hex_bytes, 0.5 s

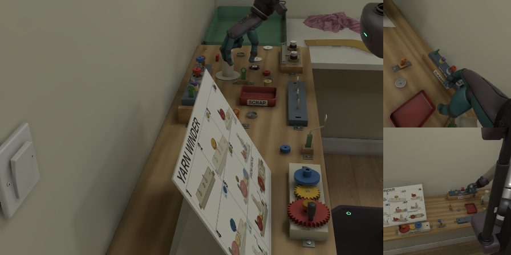R 129 543 1402, 0 100 0, -98 0 -18, 50, tips 15 14 124, 23 79 125, 6 79 125, -10 40 66, -21 39 59. Base. Camera 673, -2 48 88, 100 3 0

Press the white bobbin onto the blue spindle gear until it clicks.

20D7BB7EB8068057FB797800800800800800800800800800800800800800800800800800800
